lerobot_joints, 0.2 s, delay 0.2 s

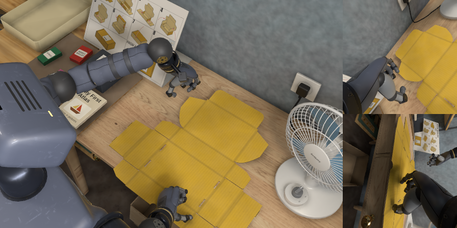R joints 9 43 -70 131 -28 -67 15, 366 -117 13, 58 -36 -73, 56 83 3, 45, tips 9 7 123, 15 89 124, 6 44 75, -10 40 66, -21 39 60. L joints 55 21 -47 80 44 -82 21, 627 103 126, -19 2 -98, -93 32 18, 28, tips 15 -13 110, 17 -70 108, 6 -44 74, -10 -40 66, -21 -39 60. Torso joints 679. Base. Camera -30 -393 1116, 46 38 -80, 64 -77 1
{"right_j1.pos": 9.2, "right_j2.pos": 43.1, "right_j3.pos": -69.5, "right_j4.pos": 130.7, "right_j5.pos": -28.0, "right_j6.pos": -66.9, "right_j7.pos": 14.7, "right_grip.pos": 47, "right_thumb_x.pos": 9.5, "right_thumb_y.pos": 6.5, "right_thumb_z.pos": 123.2, "right_index_x.pos": 14.5, "right_index_y.pos": 89.3, "right_index_z.pos": 124.1, "right_middle_x.pos": 6.1, "right_middle_y.pos": 43.6, "right_middle_z.pos": 74.7, "right_ring_x.pos": -9.7, "right_ring_y.pos": 39.8, "right_ring_z.pos": 66.3, "right_little_x.pos": -20.9, "right_little_y.pos": 38.8, "right_little_z.pos": 59.9, "left_j1.pos": 55.1, "left_j2.pos": 20.8, "left_j3.pos": -47.1, "left_j4.pos": 79.8, "left_j5.pos": 43.8, "left_j6.pos": -82.4, "left_j7.pos": 21.5, "left_grip.pos": 30, "left_thumb_x.pos": 15.4, "left_thumb_y.pos": -13.2, "left_thumb_z.pos": 109.6, "left_index_x.pos": 16.8, "left_index_y.pos": -69.8, "left_index_z.pos": 108.2, "left_middle_x.pos": 6.4, "left_middle_y.pos": -43.5, "left_middle_z.pos": 74.3, "left_ring_x.pos": -9.6, "left_ring_y.pos": -40.1, "left_ring_z.pos": 65.8, "left_little_x.pos": -21.4, "left_little_y.pos": -38.9, "left_little_z.pos": 59.5, "t1.pos": 679.2, "forward.pos": 0.0, "left.pos": 0.0, "turn_left.pos": 0.0}

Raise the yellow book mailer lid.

{"right_j1.pos": 9.9, "right_j2.pos": 42.6, "right_j3.pos": -69.7, "right_j4.pos": 129.3, "right_j5.pos": -25.9, "right_j6.pos": -67.1, "right_j7.pos": 13.7, "right_grip.pos": 52, "right_thumb_x.pos": 11.5, "right_thumb_y.pos": 5.9, "right_thumb_z.pos": 123.2, "right_index_x.pos": 23.5, "right_index_y.pos": 96.6, "right_index_z.pos": 124.0, "right_middle_x.pos": 6.1, "right_middle_y.pos": 43.5, "right_middle_z.pos": 75.0, "right_ring_x.pos": -9.8, "right_ring_y.pos": 39.9, "right_ring_z.pos": 65.6, "right_little_x.pos": -20.6, "right_little_y.pos": 38.8, "right_little_z.pos": 59.9, "left_j1.pos": 55.4, "left_j2.pos": 20.7, "left_j3.pos": -47.0, "left_j4.pos": 79.5, "left_j5.pos": 44.3, "left_j6.pos": -82.9, "left_j7.pos": 21.3, "left_grip.pos": 35, "left_thumb_x.pos": 15.5, "left_thumb_y.pos": -13.2, "left_thumb_z.pos": 109.9, "left_index_x.pos": 15.7, "left_index_y.pos": -79.9, "left_index_z.pos": 110.4, "left_middle_x.pos": 6.5, "left_middle_y.pos": -43.5, "left_middle_z.pos": 74.4, "left_ring_x.pos": -9.7, "left_ring_y.pos": -40.1, "left_ring_z.pos": 65.9, "left_little_x.pos": -21.1, "left_little_y.pos": -38.8, "left_little_z.pos": 60.0, "t1.pos": 678.6, "forward.pos": 0.2, "left.pos": 0.0, "turn_left.pos": 0.0}
